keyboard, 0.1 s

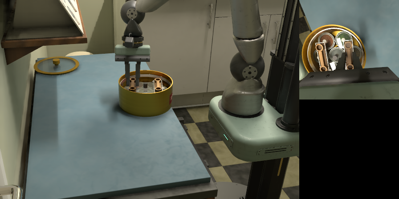R -46 535 1100, 0 98 -21, -100 0 -1, 19. Base. Camera 1452, 1 48 88, 100 -2 0

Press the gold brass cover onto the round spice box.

> a2 r10 w2
